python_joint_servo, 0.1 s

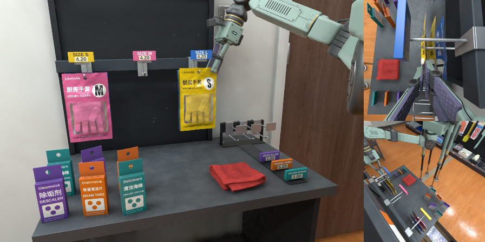R joints 55 96 -65 80 112 -100 133, 781 -60 1009, 7 41 -91, 98 -18 0, 1. Torso joints 602. Base. Camera 48 404 1056, 88 -41 -26, -43 -90 -2
arm.servo_j([0.959, 1.675, -1.128, 1.388, 1.950, -1.743, 2.320])
arm.gripper.move(0.001)
torso.move(0.602)
base.move(0.000, 0.000, 0.000)

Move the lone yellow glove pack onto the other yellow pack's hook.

arm.servo_j([0.953, 1.673, -1.132, 1.377, 1.943, -1.740, 2.316])
arm.gripper.move(0.000)
